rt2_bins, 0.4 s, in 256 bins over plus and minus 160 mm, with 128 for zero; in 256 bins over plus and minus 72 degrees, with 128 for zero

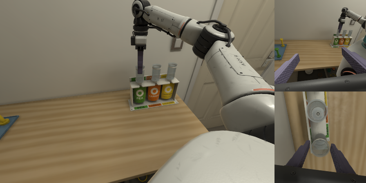R 532 -453 1116, 1 0 -100, -72 69 0, 61. L 149 273 1325, 68 -65 -34, -61 -76 25, 128. Base. Head -43 36. Camera 134 -60 1369, 59 -55 -59, -68 -73 0

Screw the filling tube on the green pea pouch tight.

0 128 128 128 128 128 209 133 128 128 128 128 128 128 0 128 128 128 128 128
